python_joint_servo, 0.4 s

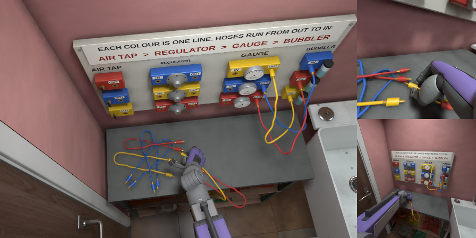R joints -3 71 43 -25 -33 78, 686 14 14, 30 32 -90, 65 -76 -5, 0, tips 16 39 121, 16 62 122, 6 34 80, -8 30 72, -16 31 63. Torso joints 686. Base. Camera 327 128 1277, 38 -9 -92, -24 -97 0
arm.servo_j([-0.052, 1.232, 0.043, -0.444, -0.581, 1.365])
arm.gripper.move(0.000)
arm.move_thumb(0.016, 0.039, 0.121)
arm.move_index(0.016, 0.062, 0.122)
arm.move_middle(0.006, 0.034, 0.080)
arm.move_ring(-0.008, 0.030, 0.072)
arm.move_little(-0.016, 0.031, 0.063)
torso.move(0.686)
base.move(0.000, 0.000, 0.000)

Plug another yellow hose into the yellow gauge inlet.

arm.servo_j([-0.027, 1.241, 0.022, -0.364, -0.481, 1.357])
arm.move_thumb(0.017, 0.048, 0.118)
arm.move_index(0.017, 0.052, 0.120)
arm.move_middle(0.006, 0.032, 0.073)
arm.move_ring(-0.008, 0.028, 0.066)
arm.move_little(-0.016, 0.030, 0.059)
